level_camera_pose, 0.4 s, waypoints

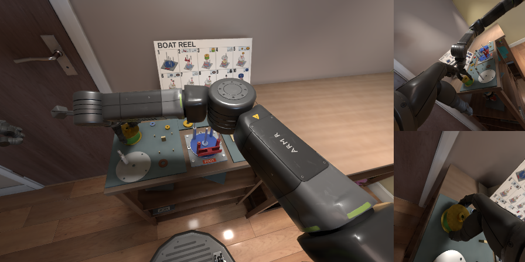R -241 415 346, 0 100 0, -2 0 100, 68, tips 15 4 124, 24 89 125, 6 86 126, -10 40 66, -22 39 59. L -403 274 146, 40 87 31, -68 50 -53, 96, tips 15 12 123, 21 -106 124, 4 -106 125, -13 -107 122, -28 -104 102. Base. Head -13 40. Camera 459, 3 76 65, 100 -4 0
R440604336500600500498500600068t500500500i500500500m500500500r500500500l500500500 L399568286540587531432550447096t500500500i500500500m500500500r500500500l500500500 B500500500 E500500

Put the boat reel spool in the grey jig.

R440604336500600500498500600049t500515500i500492500m500493499r500500497l501500497 L399568286539587531432550447096 E499500
